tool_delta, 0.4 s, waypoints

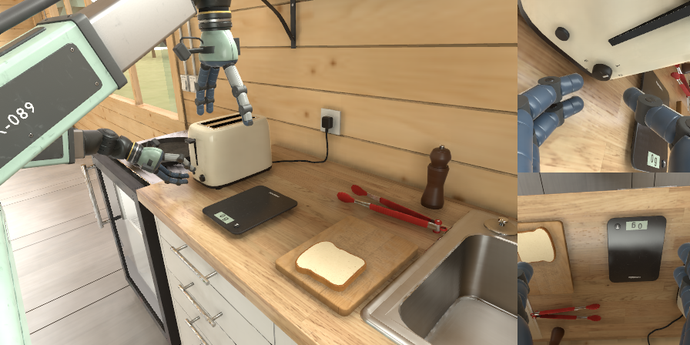R -76 139 629, 0 100 0, -64 0 77, 126, tips 0 -75 146, 12 74 147, -12 74 147. L -243 386 913, 81 54 22, 58 -73 -37, 35, tips 0 26 145, 12 -26 146, -12 -26 146. Camera 451, -2 40 92, 100 6 0

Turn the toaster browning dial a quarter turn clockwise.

R499500499 L498498524500500500491t500494499i500505499m500505499
